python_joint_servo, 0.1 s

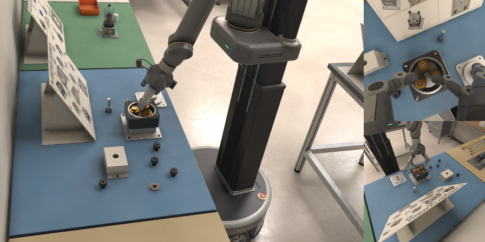R joints -48 40 -24 134 38 -9 120, 501 112 124, 39 -16 -91, -53 -85 -8, 28, tips 0 -27 158, 30 115 165, 0 25 161, -30 115 165. Torso joints 885. Base. Camera 960 1364 1044, -37 -72 -59, -92 37 12
arm.servo_j([-0.837, 0.696, -0.419, 2.333, 0.671, -0.154, 2.090])
arm.gripper.move(0.028)
arm.move_thumb(0.000, -0.027, 0.158)
arm.move_index(0.030, 0.115, 0.165)
arm.move_middle(0.000, 0.025, 0.161)
arm.move_ring(-0.030, 0.115, 0.165)
torso.move(0.885)
base.move(0.000, 0.000, 0.000)

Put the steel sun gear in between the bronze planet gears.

arm.servo_j([-0.636, 0.656, -0.296, 2.355, 0.462, -0.235, 2.174])
arm.gripper.move(0.029)
arm.move_index(0.030, 0.124, 0.158)
arm.move_ring(-0.030, 0.123, 0.158)
